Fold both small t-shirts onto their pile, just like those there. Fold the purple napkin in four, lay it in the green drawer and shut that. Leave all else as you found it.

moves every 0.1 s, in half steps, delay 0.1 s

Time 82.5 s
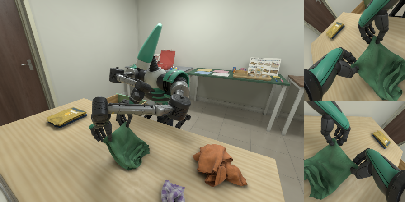C523 R466597408504599485400505504006t516538623i521559626m504559624r488555622l472557609e440548484 L451597381514599504561495421007t516461623i521439625m504440625r487445621l473443610e529565392

R494446510503490505500t500505499e500456512 L504446503503490505500t500490497i499508497
R491442512502488508500e495452516 L501442506504490507500t499496499i500506499m500503499l500501500
R485442515502488508500e496450521 L497444511504488507500t500495499
R484438516504488507500t500506498r500499500l500499500e495450524 L495438512503488510500t500493498i500508498m501504499
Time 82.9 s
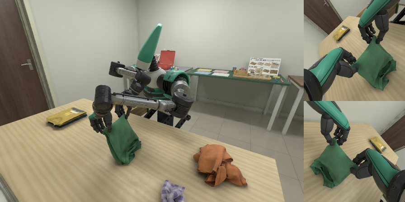C523 R464586410500599488400500497006t516538623i521559625m504559625r488554622l472556609e441539487 L451586381510599508566499425006t516461623i521439625m504440625r487445621l473443610e531562392

R481446520504488507500e490460524 L493448513504488507500t500493498i499507498r500502500l500501500
R480442518502488508500e493450532 L489442513504488507500t500494498m500504499
R477448520504488507500e492456530 L488450516504488507500
R476452523505486509500 L491454517503486510500
